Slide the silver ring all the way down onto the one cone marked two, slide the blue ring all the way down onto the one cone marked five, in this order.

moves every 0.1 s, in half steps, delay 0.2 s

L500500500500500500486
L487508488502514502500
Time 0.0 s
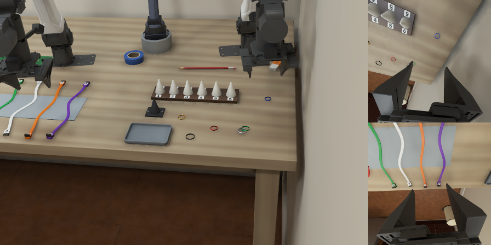C536 R398659510502600503600498502075 L544661513498600500600502503075

L467522472505538505481
L446542447507560507500
L425564422509574507487
L416580411509582509500
L420586410505582509493
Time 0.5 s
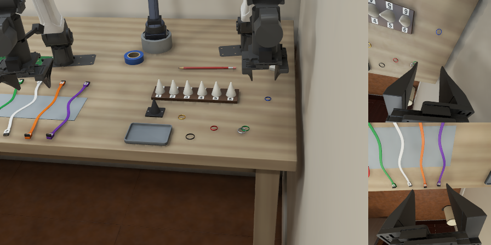C536 R398659510502600503600498502075 L539664507498600501599503485041

L432586415501580508500
L447584425495574507500
L461574443495564505500
L475562461495550505500
L485544472
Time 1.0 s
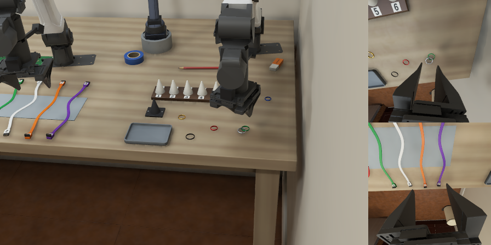C536 R398659510502600503600498502075 L527678493496600504584505446034

L488528480496520503500
L489520489
hold
L490518497502504502500
hold
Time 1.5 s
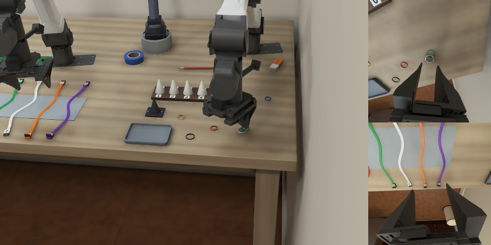C536 R398659510502600503600498502075 L527681490496600502577504436034

L490518499
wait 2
L492516499500508504500
L496514500495512505500
L500522502496514503500
L501530506500514504500
L500520502498510504500
L497512496496508503500
L495508493
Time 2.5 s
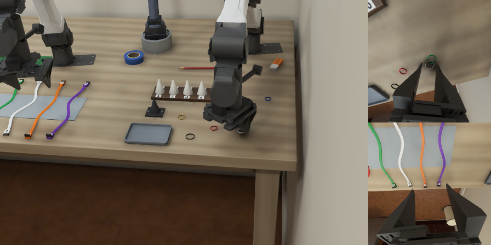C536 R398659510502600503600498502075 L527686492496600505575506434034

L495508495496504503500
L497508496498504504500
hold
hold
L495508495498504504484
hold
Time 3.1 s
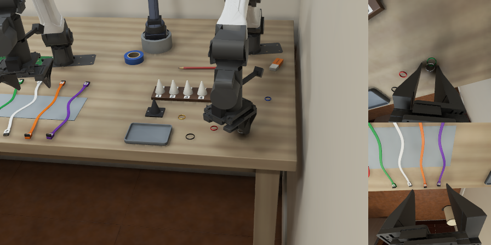C536 R398659510502600503600498502075 L528687492496600505574506433034

L497508496
hold
L497502496498502504496
L497476496496502503500
L497450496
L495446493494502503500
L495448491
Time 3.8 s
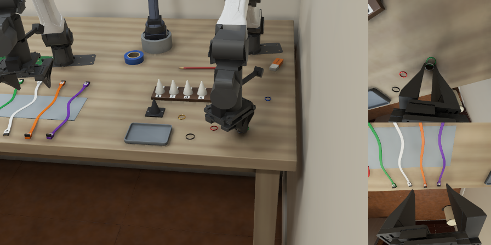C536 R398659510502600503600498502075 L528687492496600505574507433021

hold
hold
hold
hold
L497470496494502503500
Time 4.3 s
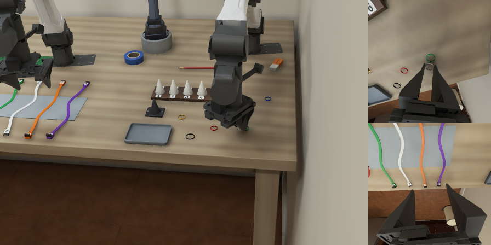C536 R398659510502600503600498502075 L527684492496600505574506433021

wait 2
L476458511491486505500
L454442527489470505500
L432416546485458506500
L410398559481452508500
L397400566475450507500
L394420574471448507500
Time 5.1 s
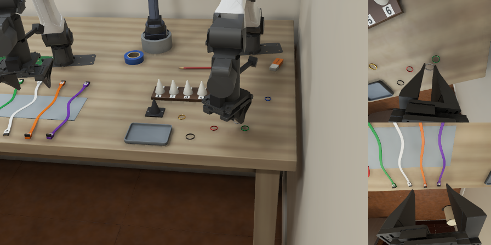C536 R398659510502600503600498502075 L524680496495600504580506440021

L395448586473444507500
L396472594477444505500
L398486594479444506500
L398492592479446506500
L402492589479450506500
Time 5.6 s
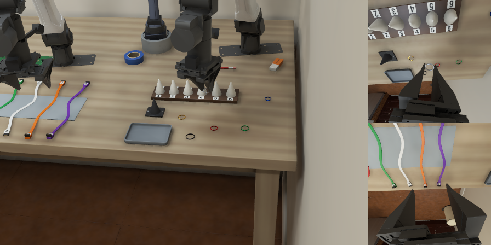C536 R398659510502600503600498502075 L504669516493599492592503462021

L409492586481454506500
L421496573
L437502557485472504500
L459510535488482503500
L479514520490490503500
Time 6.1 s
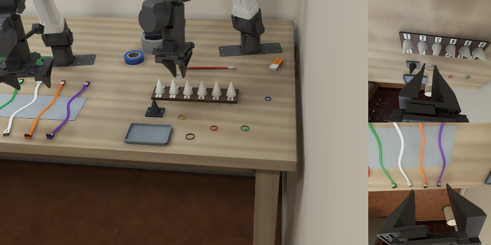C536 R398659510502600503600498502075 L488670534494599486598503479021

L493508505492496501500
L500500498
L499492494492498503500
hold
L499490496
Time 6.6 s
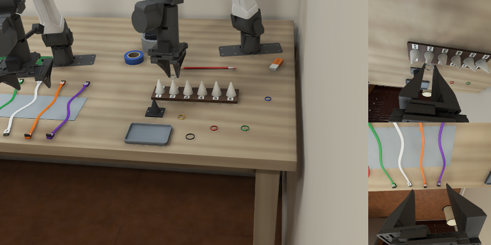C536 R398659510502600503600498502075 L486673538495599485598502481021

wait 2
L495518493498500504500
L493544489503502504500
L493558489505504507500
L495564493507504505500
L498562498
L502552500506502501500
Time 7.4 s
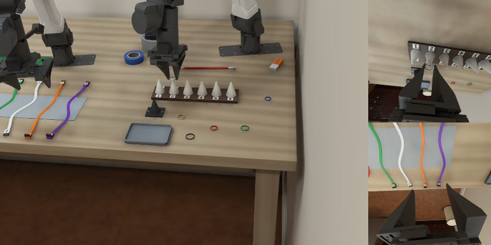C536 R398659510502600503600498502075 L485675537494599485598503481021

L502540502
L502532500504502500500
L504528502
hold
hold
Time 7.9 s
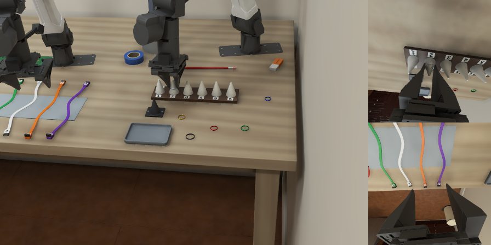C536 R398659510502600503600498502075 L486681537494599487598504481021

hold
hold
L502512500502500500511
L500502498500500500500
L500500498
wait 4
L509456505502504500500
L521414509504506502500
L542388505503510504500
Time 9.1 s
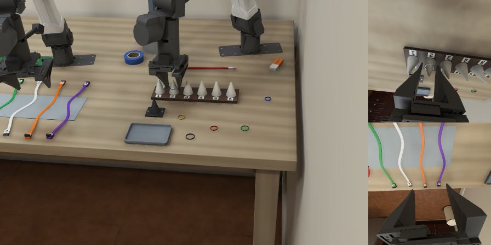C536 R398659510502600503600498502075 L486681537494599486598504481032

L565376494499512508500
L602408492501510508500
L633454498510510503500
L649486502516510500500
L656506507522510499500
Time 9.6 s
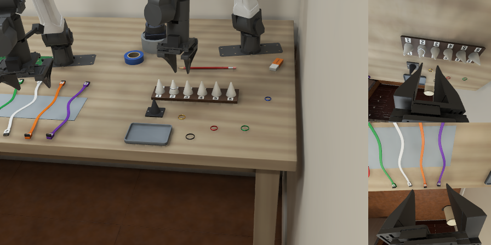C536 R398659510502600503600498502075 L497666533491598485598506479032

L653510499524510499500
L645506484520510502500
L642506473516510502500
L639516469514508502500
L629544467512506501500
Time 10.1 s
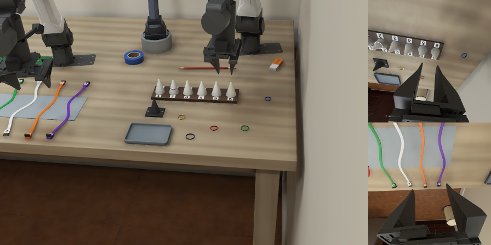C536 R398659510502600503600498502075 L525668529493600494598506483032

L610572471510504503500
L581586480510502503500
L552592484507502505500
L527582495507502505500
L512562501505502505500
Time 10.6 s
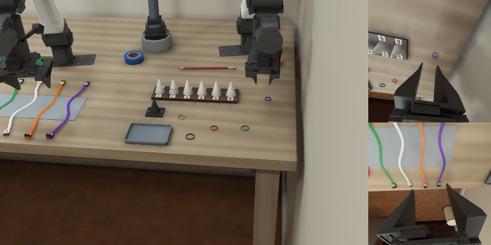C536 R398659510502600503600498502075 L546677525495600502599506487032

L504540502503500504500
L502524502
hold
L501518504503500504500
hold
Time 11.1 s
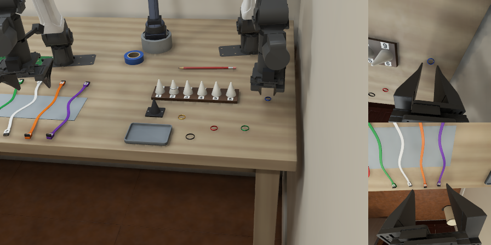C536 R398659510502600503600498502075 L547682525494600504599506487032

hold
L509528505504500499500
L517538506503500494500
L519546510505500495500
L517546512
L515538508
L513530506504502497500
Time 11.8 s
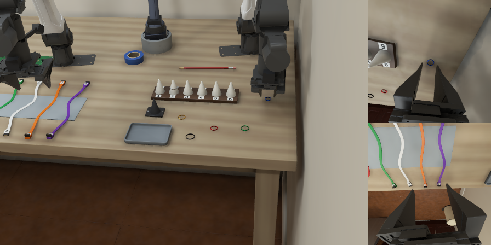C536 R398659510502600503600498502075 L548685526495600504599506487032

hold
hold
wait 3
L512522503504502497482
hold
L507522505504500499500
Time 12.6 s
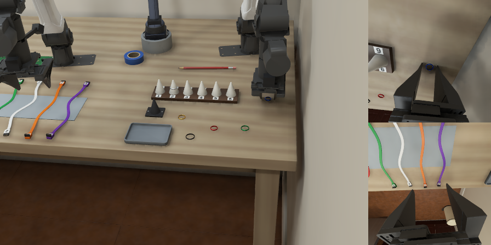C536 R398659510502600503600498502075 L548687526495600505599505487028

hold
L501494508504500500496
L490442515506498503500
L480398518505494505500
L470360514501492504500
L449354506494488503500
L412382507490488503500
L381424520496490503500
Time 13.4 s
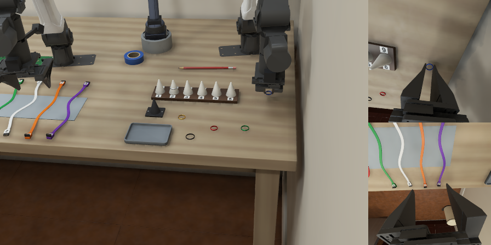C536 R398659510502600503600498502075 L548680527495600508599506488017

L361462529
L363488532506490503500
L374504529510490501500
L389516521508492499500
L404526508504494500500
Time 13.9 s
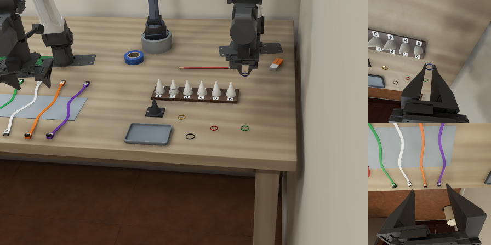C536 R398659510502600503600498502075 L530667529495600503599505488017

L429536501504496500500
L459540503504498500500
L481538506504498500500
L491532509506498501500
L494528513
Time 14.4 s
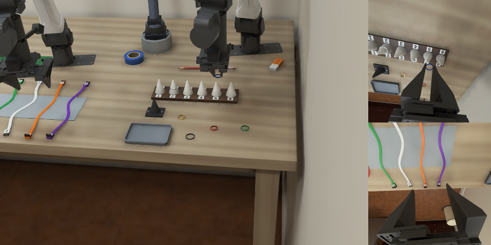C536 R398659510502600503600498502075 L514671532496600506599505487017

hold
hold
hold
L488534503504498502500
L484550502503498504500
L483560504
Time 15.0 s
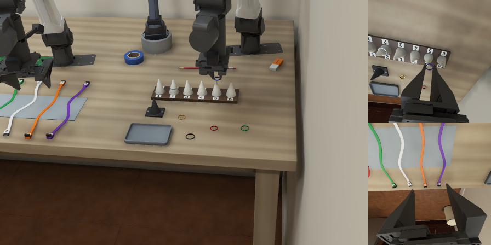C536 R398659510502600503600498502075 L515672533497600507599504488017

L487560506506498503500
L487548506
L491536507
L493526511506500501500
hold
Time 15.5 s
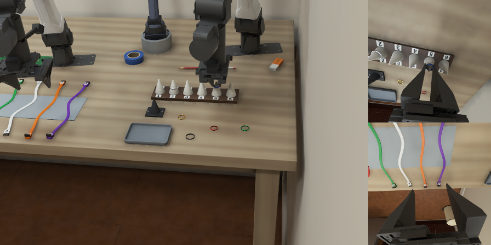C536 R398659510502600503600498502075 L514678533496600507599505488017

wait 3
L495512505504500500511
L498502502500500500500
L498500500
hold
hold
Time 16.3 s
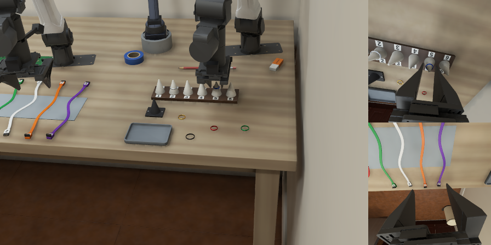C536 R398659510502600503600498502075 L514679533496600507599505488028

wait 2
L497462512502498500500
L497422524504498499500
L498384530
L496356532
L499354538498498502500
L502372547498498502500
L505404545498498502500
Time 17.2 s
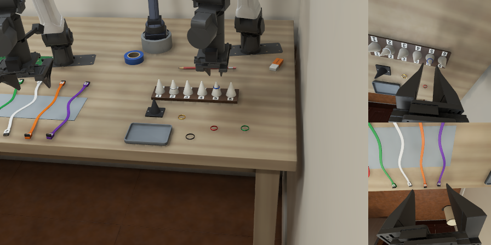C536 R398659510502600503600498502075 L514667534496600507599505488028

L502434534498500502500
hold
hold
hold
hold
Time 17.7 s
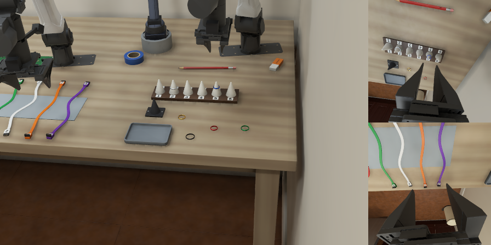C536 R398659510502600503600498502075 L515654538495600506599505488028

L494480503
hold
hold
hold
hold
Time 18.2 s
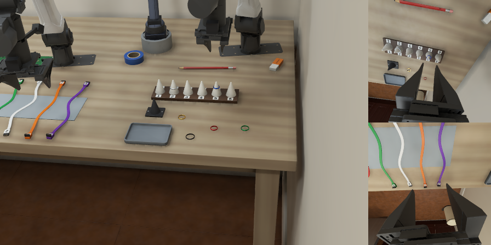C536 R398659510502600503600498502075 L515654539495600506599505488028

hold
hold
hold
hold
hold
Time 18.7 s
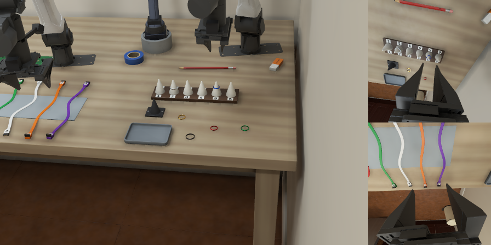C536 R398659510502600503600498502075 L515654539495600506599505488028

done
